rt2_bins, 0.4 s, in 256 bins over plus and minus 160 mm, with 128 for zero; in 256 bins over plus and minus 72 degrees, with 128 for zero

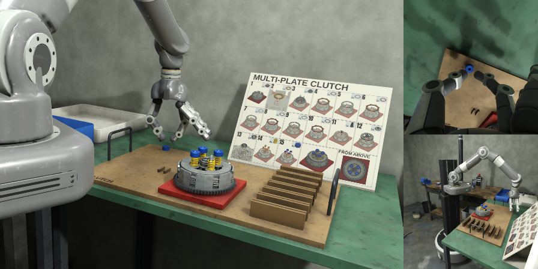R 602 335 62, 0 0 -100, 68 -73 0, 13, tips 0 -19 176, 30 125 157, 0 17 178, -30 124 157. Camera -69 -545 360, 66 71 -25, 74 -66 7

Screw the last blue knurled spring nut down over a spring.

0 128 128 116 128 128 128 232 128 128 128 128 128 128 128 128 128 128 128 128
